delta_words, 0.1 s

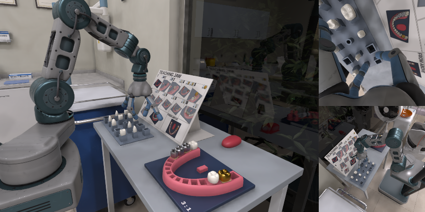R -87 298 825, -1 100 0, 73 1 -68, 160, tips 0 -126 136, 26 0 158, 0 125 137, -26 0 158. Base. Camera 383, 0 30 96, 100 0 0

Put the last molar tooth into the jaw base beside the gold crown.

R left 35 away 60 cw 8 tipright 1i500500500m500501499r500500500 B500500500
